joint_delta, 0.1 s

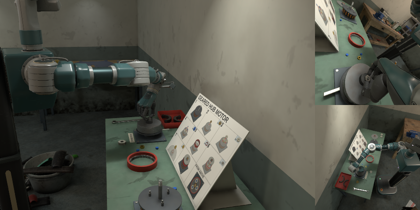R joints 87 3 -107 53 111 -110 -159, 538 -9 90, 0 0 -100, -88 -47 0, 8, tips 17 30 106, 18 62 107, 7 43 74, -10 40 66, -21 39 60. Torso joints 730. Base. Camera -41 -1104 585, 47 82 -32, 87 -50 1

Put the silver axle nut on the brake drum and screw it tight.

R497504506496508505529492t501509496i502492496m500500497r500500497l501500497 B500500500
